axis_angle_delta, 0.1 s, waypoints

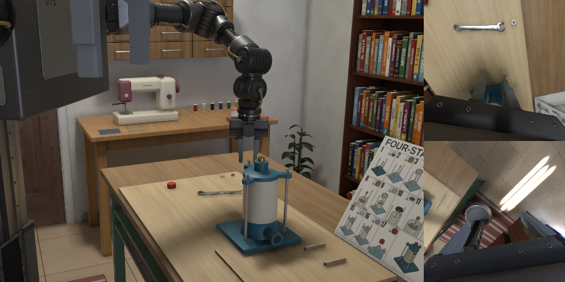R 425 -434 537, 0 0 -100, 0 -100 0, 110. L 435 445 169, 0 0 -100, 99 13 0, 30. Base. Camera 622 -880 579, -21 94 -26, 98 22 0

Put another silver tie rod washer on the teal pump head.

right position: 0.0 -0.1 0.0
left position: -0.6 5.6 -2.0; rotation: 0.08 -0.22 -0.97 1.4
base: 0.1 0.0 -0.1
